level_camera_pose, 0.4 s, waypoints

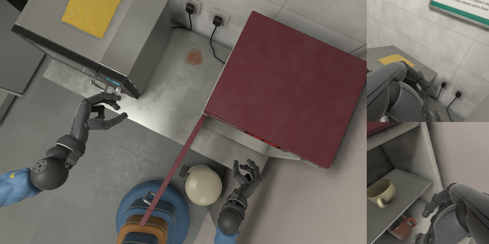R 218 824 -67, -13 64 76, 98 19 1, 19, tips 21 21 124, 26 69 125, 6 45 114, -13 38 59. L -177 589 103, 76 55 33, 40 0 -92, 23, tips 21 -20 124, 26 -69 125, 6 -51 119, -13 -37 59. Camera 1896, 0 99 11, 100 0 0
R554706233487564576598519501019t500500500i500500500m500500500r500500500 L456647276576555533540500408023t500500500i500500500m500500500r500500500

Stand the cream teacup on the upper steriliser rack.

done
